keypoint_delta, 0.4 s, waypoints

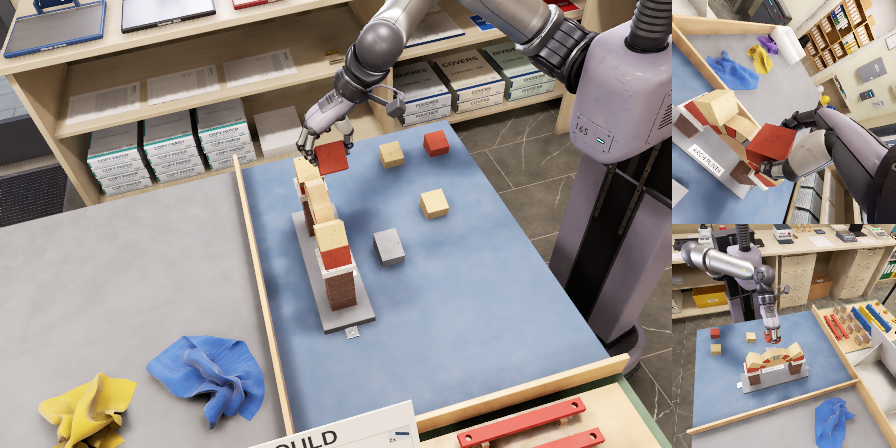R -70 581 704, -2 100 6, -97 0 -26, 43, tips 13 10 105, 20 65 105, 6 65 105, -9 36 47. Base. Camera 868, -7 73 68, 100 10 0

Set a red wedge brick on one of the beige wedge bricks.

R456534539481496520509497527t502523496i499489498m500489497r500500500 B500500500
